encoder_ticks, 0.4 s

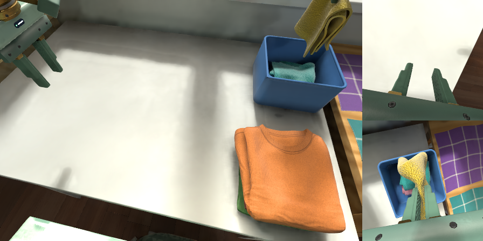R joints 139 13 -129 49 -98 104 -5, 709 -238 274, 20 -25 -95, -5 -97 24, 9. L joints 137 74 -104 123 146 -121 0, 433 339 192, -1 0 -100, -100 0 1, 36. Torso joints 170. Base. Head 12 57. Camera 215 14 447, 53 11 -84, 20 -98 0
3626,2197,583,2609,931,3228,1992,9,3602,2894,862,3449,3713,668,2051,36,170,0,0,2048,2179,2701

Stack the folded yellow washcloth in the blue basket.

3608,2228,610,2658,875,3232,2019,5,3601,2893,862,3449,3712,669,2050,36,170,0,0,2048,2180,2701
